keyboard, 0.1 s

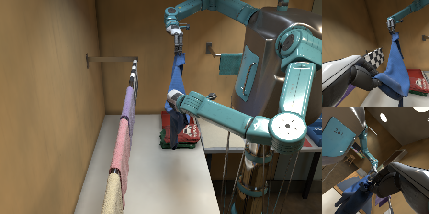R 80 370 1295, 3 91 -42, 8 -42 -90, 0, tips 16 42 123, 21 56 125, 4 53 123. L 68 508 1013, 9 79 60, 66 40 -63, 0, tips 16 -39 124, 22 -52 126, 4 -51 124. Base. Camera 986, 0 45 89, 100 0 0

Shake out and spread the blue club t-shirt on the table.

L> thumb 0 -1 0
